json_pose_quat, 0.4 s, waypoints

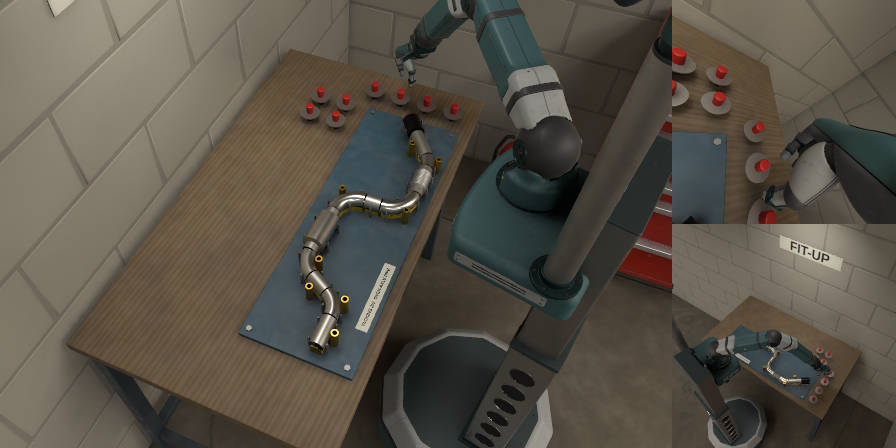R 572 -432 985, -12 -2 -99, 83 -55 -9, 27, tips 15 18 124, 15 76 125, 6 43 74. Base. Camera -69 853 2162, 34 -49 -80, -82 -57 0
{"arm": {"position": [0.572, -0.432, 0.985], "rotation": [0.021, -0.880, -0.471, 0.058], "gripper": 0.027, "thumb": [0.015, 0.018, 0.124], "index": [0.015, 0.076, 0.125], "middle": [0.006, 0.043, 0.074]}, "base": [0.000, 0.000, 0.000]}

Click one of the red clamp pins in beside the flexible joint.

{"arm": {"position": [0.595, -0.457, 0.950], "rotation": [0.002, -0.913, -0.409, 0.001], "middle": [0.006, 0.043, 0.073]}}
